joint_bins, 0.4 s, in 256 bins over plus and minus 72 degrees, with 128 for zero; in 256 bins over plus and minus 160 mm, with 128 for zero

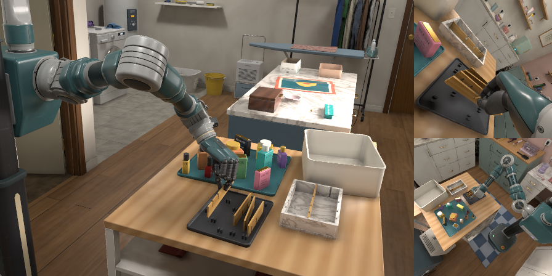R joints 52 124 -87 125 50 -80 111, 141 -593 84, -25 -7 -97, -11 -99 9, 0, tips 15 40 124, 17 54 125, 6 43 70, -10 40 63, -21 39 56. Torso joints 660. Base. Camera -799 -883 618, 87 32 -37, 36 -93 4

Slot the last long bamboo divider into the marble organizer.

126 116 137 93 135 137 105 0 128 128 128 128 128 128 128 128 126 128 128 126 128 128 126 128 128 128 128
